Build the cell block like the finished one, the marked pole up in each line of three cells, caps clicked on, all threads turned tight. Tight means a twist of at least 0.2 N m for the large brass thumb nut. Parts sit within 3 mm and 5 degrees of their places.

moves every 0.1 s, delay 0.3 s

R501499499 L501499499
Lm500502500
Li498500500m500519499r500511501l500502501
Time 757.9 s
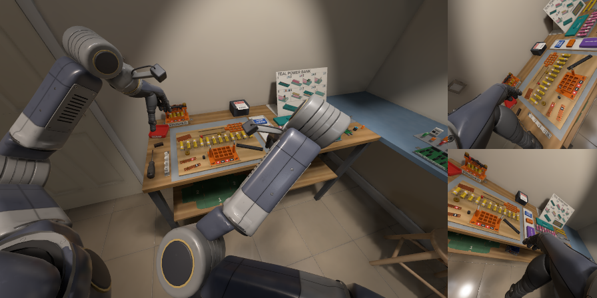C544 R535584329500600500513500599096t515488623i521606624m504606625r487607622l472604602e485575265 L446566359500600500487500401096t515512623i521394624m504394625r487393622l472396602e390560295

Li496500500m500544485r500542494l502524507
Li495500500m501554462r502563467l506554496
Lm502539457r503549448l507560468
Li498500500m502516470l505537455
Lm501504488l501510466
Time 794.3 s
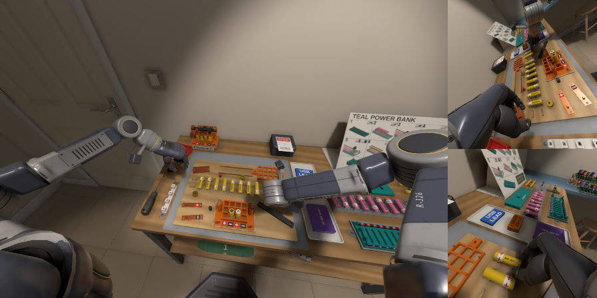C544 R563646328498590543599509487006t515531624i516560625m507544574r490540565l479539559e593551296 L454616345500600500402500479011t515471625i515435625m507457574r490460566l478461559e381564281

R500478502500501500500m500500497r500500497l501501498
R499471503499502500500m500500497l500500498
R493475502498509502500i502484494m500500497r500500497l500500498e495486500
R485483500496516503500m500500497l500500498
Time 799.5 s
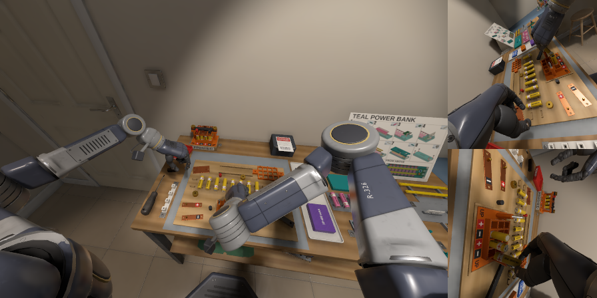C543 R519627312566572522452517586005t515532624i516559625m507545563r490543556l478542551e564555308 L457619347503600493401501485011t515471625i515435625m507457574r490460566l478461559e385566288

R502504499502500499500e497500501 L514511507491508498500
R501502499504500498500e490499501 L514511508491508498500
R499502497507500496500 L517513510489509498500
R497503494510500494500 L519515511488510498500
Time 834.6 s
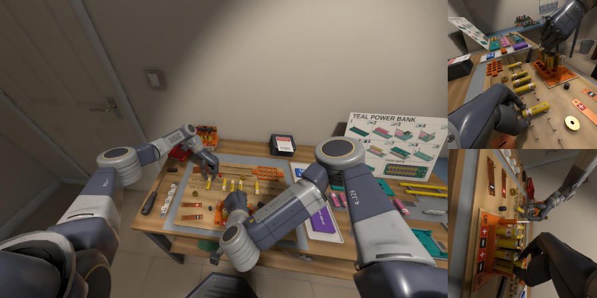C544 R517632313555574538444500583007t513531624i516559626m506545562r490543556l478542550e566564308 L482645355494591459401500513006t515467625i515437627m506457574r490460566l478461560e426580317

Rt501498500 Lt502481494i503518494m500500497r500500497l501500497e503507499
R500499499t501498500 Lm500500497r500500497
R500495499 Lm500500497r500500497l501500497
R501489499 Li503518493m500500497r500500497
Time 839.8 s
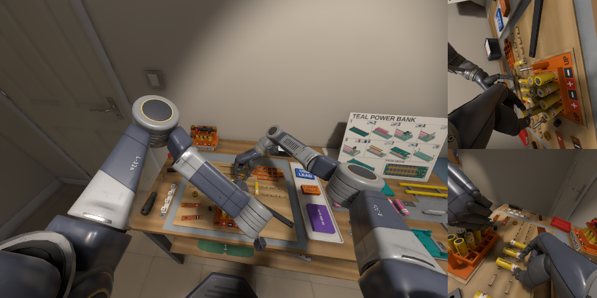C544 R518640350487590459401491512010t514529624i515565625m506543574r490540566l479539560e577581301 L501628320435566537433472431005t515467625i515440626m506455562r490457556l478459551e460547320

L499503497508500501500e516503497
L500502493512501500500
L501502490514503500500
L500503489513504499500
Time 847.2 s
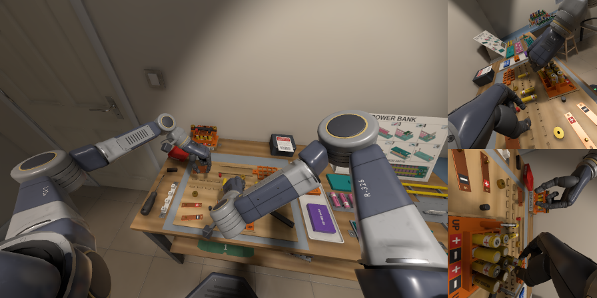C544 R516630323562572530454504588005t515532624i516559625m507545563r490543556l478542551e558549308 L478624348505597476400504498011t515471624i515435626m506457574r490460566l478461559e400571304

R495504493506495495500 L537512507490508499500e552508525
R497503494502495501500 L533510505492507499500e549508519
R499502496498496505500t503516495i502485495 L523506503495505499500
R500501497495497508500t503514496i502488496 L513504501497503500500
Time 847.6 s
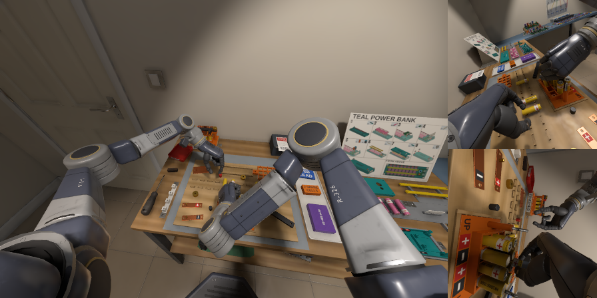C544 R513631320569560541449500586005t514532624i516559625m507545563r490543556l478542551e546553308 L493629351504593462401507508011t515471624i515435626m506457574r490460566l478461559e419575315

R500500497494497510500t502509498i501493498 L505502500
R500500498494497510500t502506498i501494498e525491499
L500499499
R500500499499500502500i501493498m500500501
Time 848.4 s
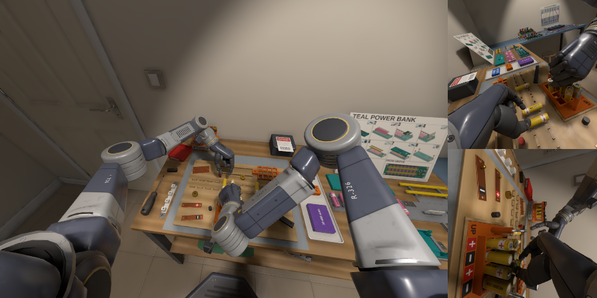C544 R512633319555574539444498583006t515532624i515561625m507545563r490543556l478542551e556550308 L500632352502590457401509513011t515471624i515435626m506457574r490460566l478461559e430577318

Ri501490497e506505501
Rt503510497i502489496e512515501
Rt503512497i502487496e517526500
Rt503514496i502486496e520528498
Rt502511497i502489497e517526498
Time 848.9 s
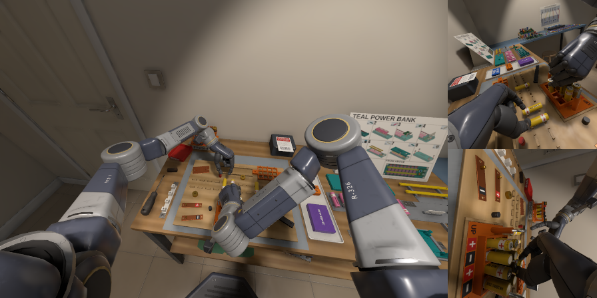C544 R512633319555574539444499583005t515533624i515560626m507545562r490543556l478542551e558553308 L500632352502590457401509513011t515471624i515435626m506457574r490460566l478461559e430577318

Rt501504499i501496499 L500503498
R501500499500500500500t500499500i500501500 L500509498
Rt500497500i500502499 L499517499
R500499499t500497500i499502499 L499523500
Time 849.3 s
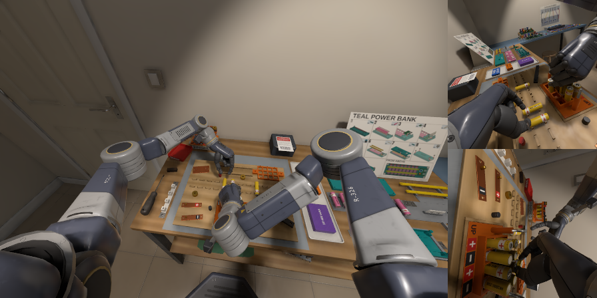C544 R512633319555574538444499583005t515533624i516560626m507545562r490543556l478542551e564563308 L500632352502590457401509513011t515471624i515435626m506457574r490460566l478461559e430577318

R500495499 L499522499
R501490499 L500517499
R501481500i500502500m500500502r500499502l500499501 L500512499
R501474502m500497504l501497503 L500507498
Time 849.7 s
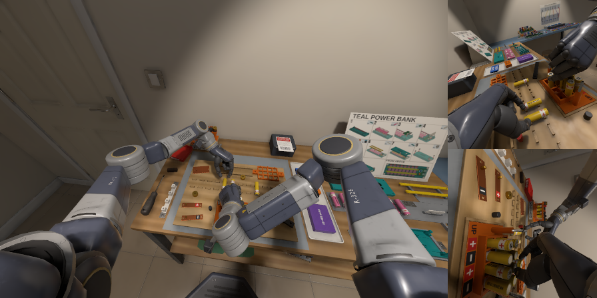C544 R512632319555574538444499583009t514530624i515563625m507545562r490543556l478542551e564562308 L499640352502590457401509513011t515471624i515435626m506457574r490460566l478461559e433581318

R503474505498498502500t501500500m500500505r500498506l501498505 L500503498
R507481507496495505500m500498505r500499504
R512492510492491509500m499500507
R515502513488488512500r500500502l500500502 Lt499502501
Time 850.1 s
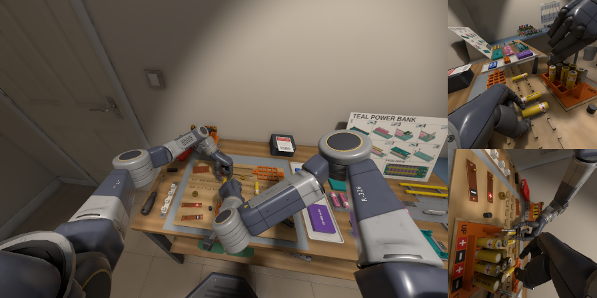C544 R512623320554575538443499582010t514529624i515565625m507543565r490542558l479539553e569557307 L499645352502590457401509513010t515470624i515435626m506457574r490460566l478461559e434583317

R518506516485485515500e571492459
R520507517482483516500t500499500m500501502r500500502l500500502e564489453
R519506517483484515500r500500502e543489460 Lt499502500
R515505516485487513500r500500502l500500502e529498471 Lt499502500
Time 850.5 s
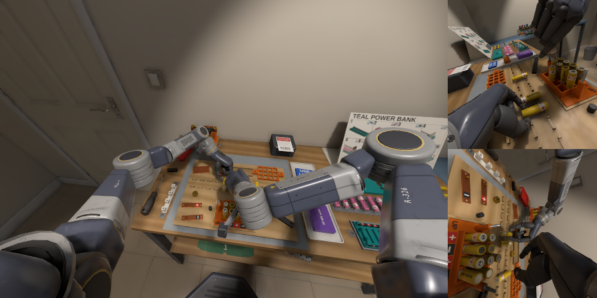C544 R517622325537587533431502573010t515529624i515565625m506543572r490541562l479539557e595552295 L499645352502590457401509513010t515470624i515435626m506457574r490460566l478461559e434583317

R513504515487489510500m500500501r500500502e517511482 L499500499e502498500
R511504514488490509500e510518491 Le503497501
R512506515486489508500e506535496
R514507517483486508500l501500500e498549502
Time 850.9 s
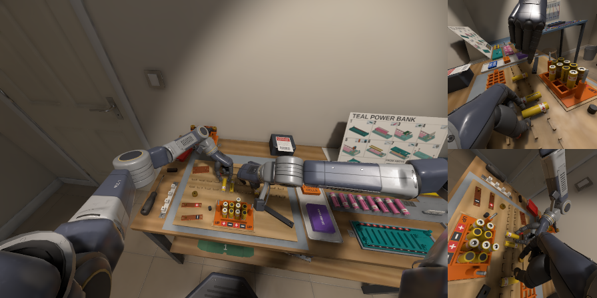C544 R524625333512598515417502555011t515528624i515565625m506544574r490541565l478539559e609551281 L499645352502590457401508513010t515471624i515435626m506457574r490460566l478461559e434583318

R514507517481484508500 Lt499503500
R513508516480484507500
R512508516481485506500
R511507516483487505500
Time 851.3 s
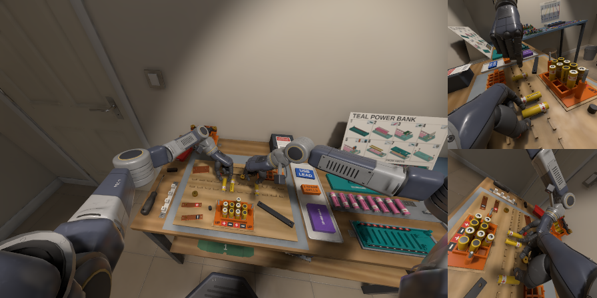C544 R529628339499600493408502539011t515528624i515565625m506543574r490541566l479539559e608569282 L499646352502590457401508513011t515471624i515435626m506457574r490460566l478461559e434583318

R510505512486490504500
R507503507491493502500 Lt500503501
R504501503495496500500
R501500501
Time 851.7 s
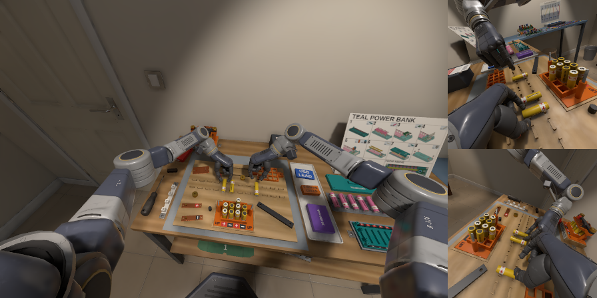C544 R534632345494593464402500518011t515528624i515565625m506543574r490541566l479539559e594575294 L499646352502590457401508513011t515471624i515435626m506457574r490460566l478461559e434583317

hold
hold
hold
hold
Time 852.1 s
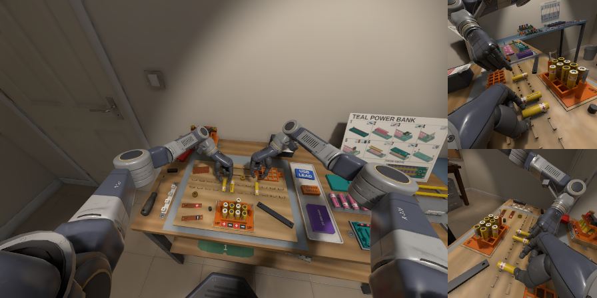C544 R536632347495590458401500513011t515528624i515565625m506543574r490541566l479539559e589576297 L499646352502590457401508513010t515471624i515435626m506457574r490460566l478461559e434583317

hold
R499499498
Lt500504501
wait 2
Lt500496500i500507499
L499500498501500500500t500495500i500507500
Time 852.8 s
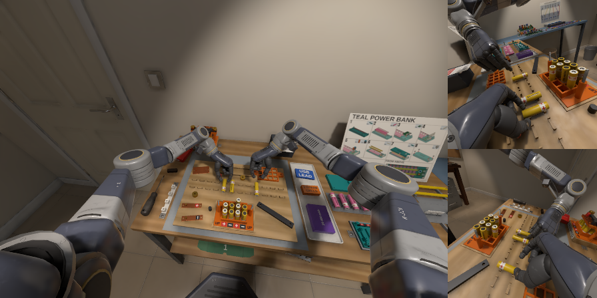C544 R536632347495591458401500513011t515528624i515565625m506543574r490541566l479539559e589575296 L499646352502590457401508513010t515471624i515435626m506457574r490460566l478461559e434583317

Lt500495500
Li500500499
Lt500494498i501509497r500500499
L499499499t501488496i503515495m500500497r500500497l501500498
L500494499t501484494i503520493
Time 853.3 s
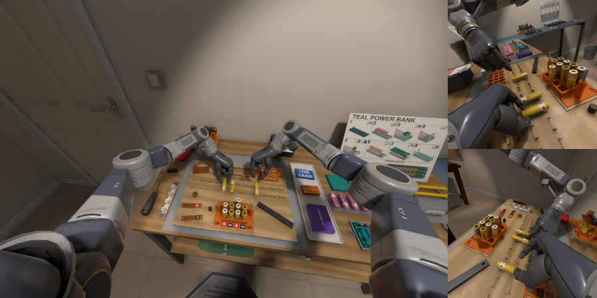C544 R536632347495591458401500513011t515528624i515565625m506543574r490541566l479539559e589575297 L499646352502591458401508513006t515467625i515437626m506456574r490460566l478461559e434583317

L499488498m500500497r500500497l501499497
L499478495t501483494m500500497r500500497
L499470493501498500500t502483494m500500497r500500497l501500498
L498470492506494501500m500500497r500500497l500500498
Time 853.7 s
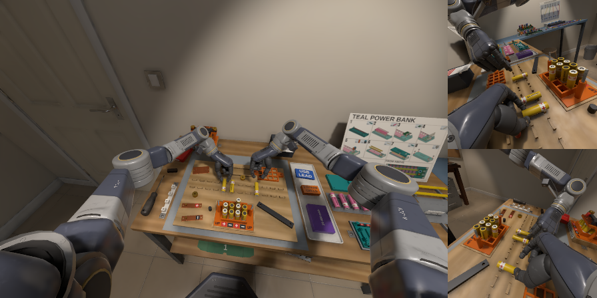C544 R536632347495591458401500513011t515528624i515565625m506543574r490541566l479539559e589575296 L499645352502591458401508513004t515466624i515439625m507456571r490460563l479461557e432582317

L498474490512490502500e459484490
L498478488517486503500m500500497r500499497l500500498e454479485
L498480486519484503500e456474482
Re498498501 L499480483521483504500m500500497l500499498
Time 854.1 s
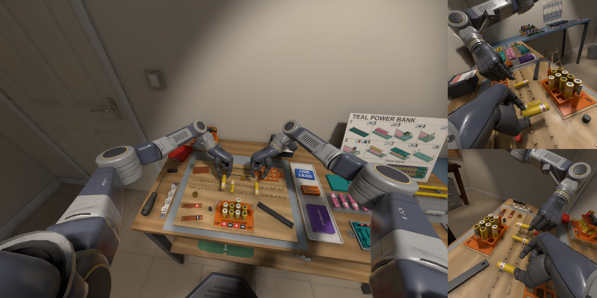C544 R536632347495591458401500513011t515528624i515565625m506543574r490541566l479539559e590576296 L499633350503593464400506507004t515466624i515439625m507456568r490460560l479460554e418576314

L501480482522482506500
L504481482520483507500m500499498r499499499
L505484481516485507500e506448498
L506487481515486508500m500499499r500499499l500499499e512471503
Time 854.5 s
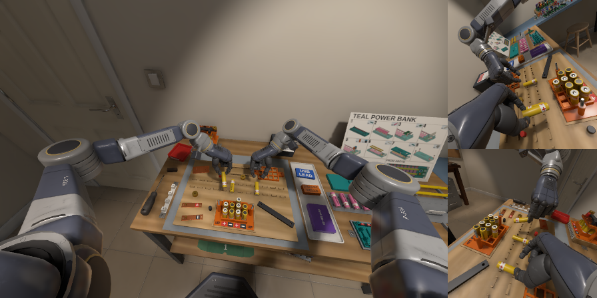C544 R536631347495591458401500513011t515528624i515565625m506543574r490541566l479539559e590574297 L498624345502600496401501483004t515466624i515439625m507456565r490459558l479460552e403558308

L507487483515485509500e519495511
L509486484516483510500e532496518
L511486483518481513500r499498499e555486524
L512486483518482514500e568484523
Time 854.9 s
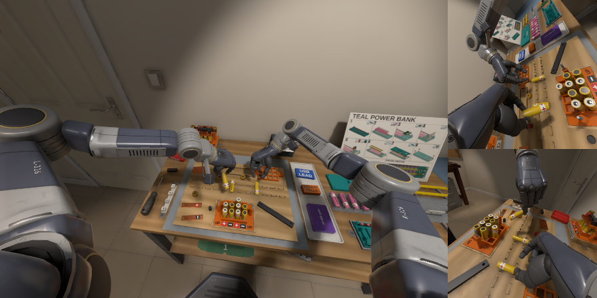C544 R536632347495591458401500513011t515528624i515565625m506543574r490541566l479539559e590574297 L499617338487597521408496461005t515466624i515439625m507455563r490458557l478459551e408544309

L513487485515484513500
L510495486511487511500
L505506487508491508500
L500516488504495505500
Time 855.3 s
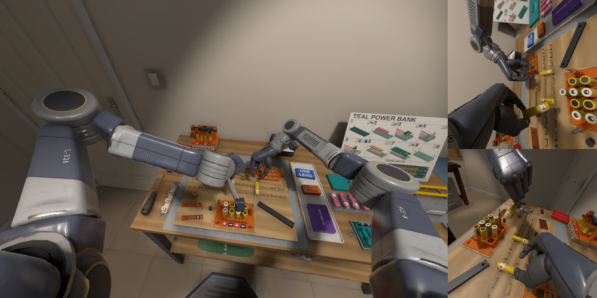C544 R536632347495591458401500513011t515528624i515565625m506543574r490541566l479539559e590574297 L502611332463585538423494437005t515466624i515439625m507455563r490457556l478458551e434538318

L498524489
L497524491500499501500
L498517493e508510502
L499509495e504504501
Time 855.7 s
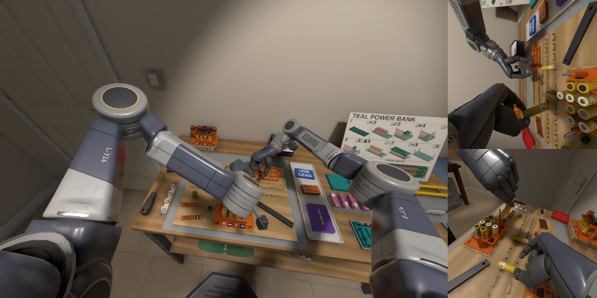C544 R536632347495591458401500513011t515528624i515565625m506543574r490541566l479539559e589575297 L504615327450576541431494428005t515466624i515439625m507455563r489457556l478458551e448542321

L499503497e501502500
L499501499e499500500
hold
hold
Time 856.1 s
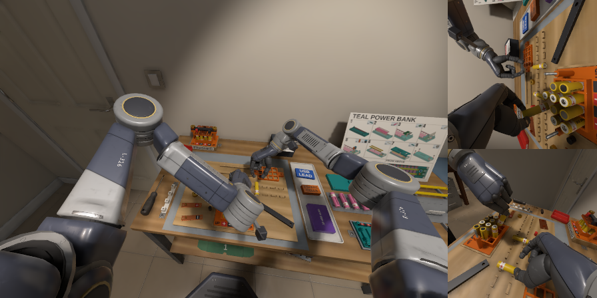C544 R536632347495591458401500513011t515528624i515565625m506543574r490541566l479539559e589575297 L503622325449576541432493427005t515466624i515439625m507455563r489457556l478458551e451546321

hold
hold
L498499499
hold
hold
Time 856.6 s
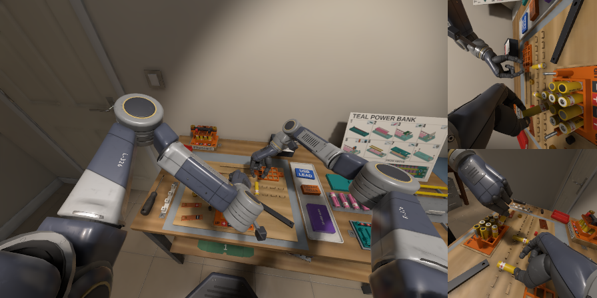C544 R536632347495591458401500513011t515528624i515565625m506543574r490541566l479539559e589575297 L503622325449576541432493427005t515466624i515439625m507455563r489457556l478458551e451545321

hold
R499504499 L501508497501500499500
R499509499 L502516496
R500517499 L502514496
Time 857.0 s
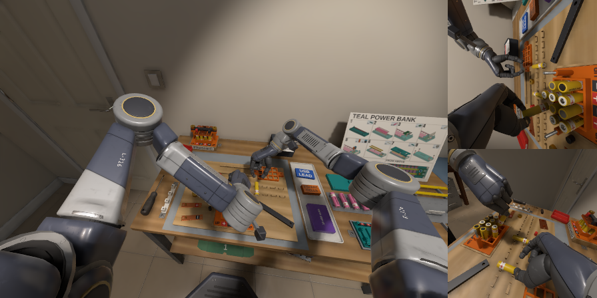C544 R536632347495591458401500513011t515528624i515565625m506543574r490541566l479539559e590575297 L503622325449576541432493427005t515466624i515439625m507455563r489457556l478458551e451545321

R500523499501500500500 L502509496501500500500
R500522499 L501507498
R499517499 L500506499
R499512499e494503501 L499505500502500501500
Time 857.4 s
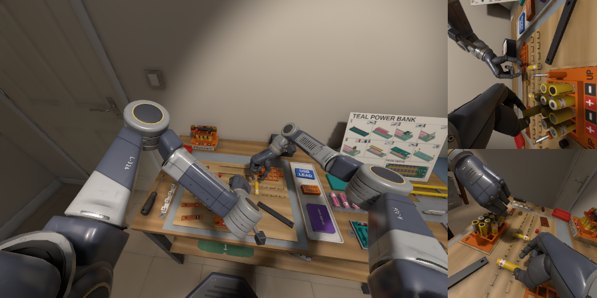C544 R536639347495591458401500513011t515528624i515565625m506543574r490541566l479539559e588578297 L504627324450576541432494427005t515466624i515439625m507455563r489457556l478458551e454550322

R499508499 L498503500504500502500
R500503499 L501502497506500505500
L504503494509500507500e531506495
L505504491511502508500
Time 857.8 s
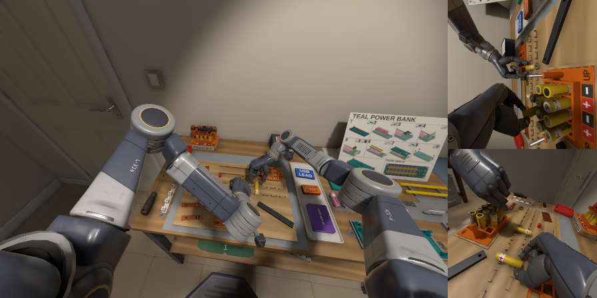C544 R536645347495591459401500513011t515528624i515565625m506543574r490541566l479539559e586581297 L504630324448574544432496427005t515466624i515439625m507455563r489457556l478458551e456552321

L505504491511504507500
L503504491506505503500
L501503493501505498500
L500502496496504495500
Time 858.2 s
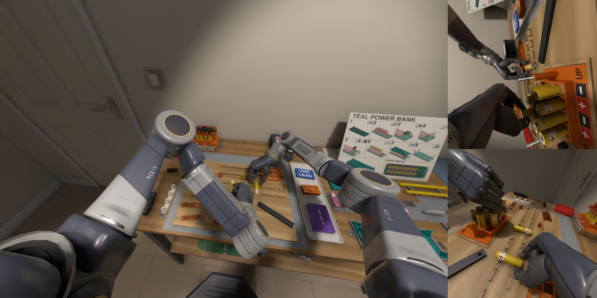C544 R536646347495591459401500513011t515528624i515565625m506543574r490541566l479539559e585581297 L506631322443560556430499429005t515466624i515439625m507455563r489457556l478458551e470556319

L499501498492503493500
L499500498491503491500
L499500498492503491500e475492505
L499500498495502495500
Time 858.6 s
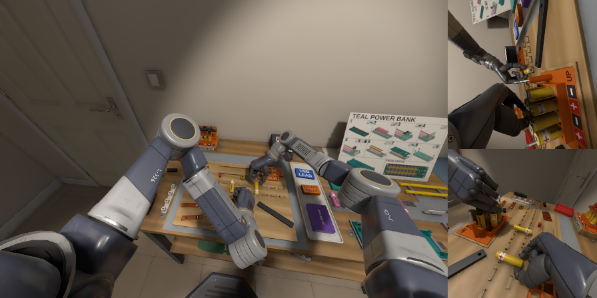C544 R536646347495591459401500513011t515528624i515565625m506543574r490541566l479539559e585581297 L507632320450566556426500433005t515466624i515439625m507455563r489457556l478458551e467555320

Lt504483495
hold
hold
hold
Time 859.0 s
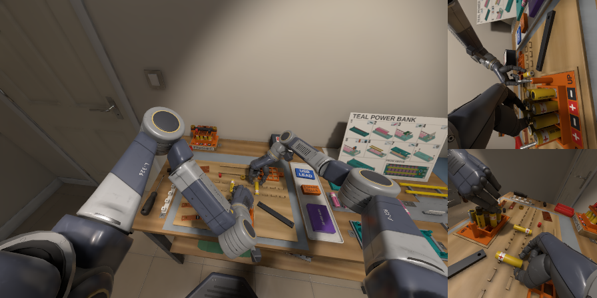C544 R536646347495591459401500513011t515528624i515565625m506543574r490541566l479539559e586581297 L507632320457574552424502435005t514466624i515439625m507455563r489457556l478458551e460553321

Le489515503
Re497500502 L500501499e481529504
Le478535503
Le479537500
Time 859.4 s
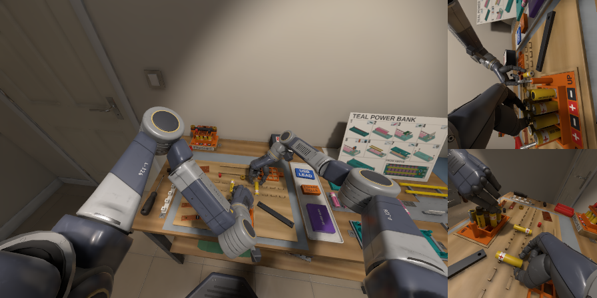C544 R536646347495591459401500513011t515528624i515565625m506543574r490541566l479539559e586581297 L507632320457574552424501435005t514466624i515439625m507455563r489457556l478458551e458556322

Le481537497
Le481537495
Rt500501500i500499500 Lt505485495i503516495e484536492
Rt500504500i500496500 Lt502493498i501507498
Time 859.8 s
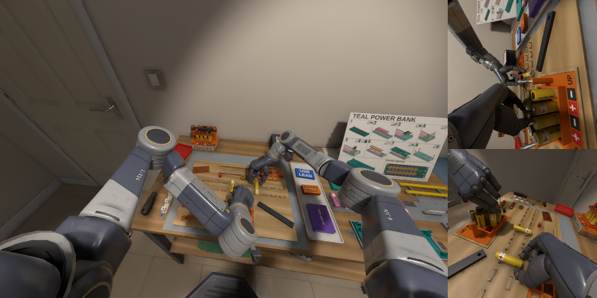C544 R536646347495591459401500513011t515528624i515565625m506543574r490541566l479539559e586581297 L507632320457574552424501435005t514466624i515439625m507455563r489457556l478458551e450571322

Lt500501500i500499500
Rt500503500i500496500 Lt500502500i500499500
Rt500498500i500495500 Lt501503500i500498500
Rt500503499i500496499 L499497499t501504500i500497499
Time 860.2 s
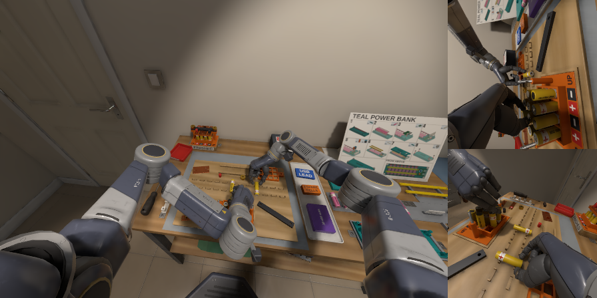C544 R536645347495591459401500513007t515531624i515563625m506543574r490541566l479539559e586581297 L507633320457574552424501435006t514467624i515438626m507455563r489457556l478458551e446580320

Rt501510497i502491497m500500497r500500498l500500498 L499492499
R499496499t502518495i503486495r500500497 L499482500t501503500e498490503
R499491498i502486495m500500497r500500497l501500497 L499473502i499500500m500500501e497485504
R499481496t501513496i501488496m500500497r500500497 L494473506498501499500i500501500m500501505r500501502l500500503e483484503
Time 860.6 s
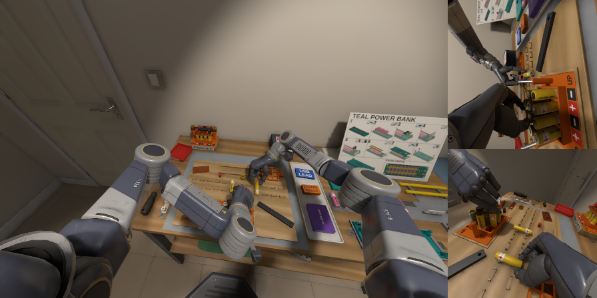C544 R536645347495591459401500513006t515531624i516560625m506544574r490541565l479539559e586581297 L507631320457574552424501435011t514471624i515435625m507455563r489457556l478458551e446579320

R499472494501501500500t500507498i500493498m500500497r500500497l501501497 L487477512495503497500t501500500m500503505r500502506l500501504
R498470492505504499500t501506498i501494498m500500497r500500497 L476484519492506494500m500503505r500501504l501503504
R498473490510508497500t501507498i501493498m500500497r500500497l500500498 L466492525489508493500m500502504r500502506l501502505
R497476489514512494500t501510498i501491497m500500497r500501497l500500498e536480476 L460496524488510492500t500499500m499500502r500501505l500500503e409486462
